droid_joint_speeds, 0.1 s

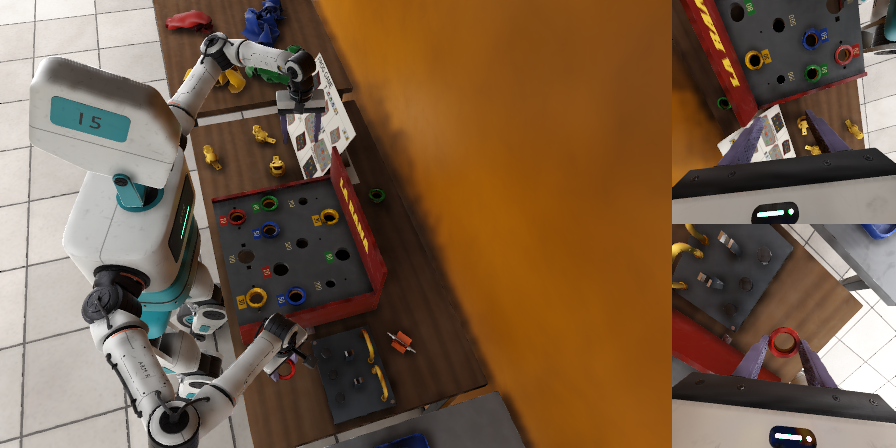R joints 107 54 -121 117 -89 71 101, 400 -247 114, 0 0 -100, -66 -75 0, 57. L joints 126 69 -103 104 -73 107 -44, 400 370 329, 0 0 -100, -99 -17 0, 80. Torso joints 358. Base. Camera 471 -649 1400, 3 56 -83, 100 3 6

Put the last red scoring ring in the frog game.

[0.04, -0.66, 0.35, 0.04, 0.28, 0.13, 0.66, 0.63, 0.00, 0.00, 0.00, -0.01, 0.00, 0.00, -0.01, 0.38, 0.000, 0.000, 0.000, 0.00]
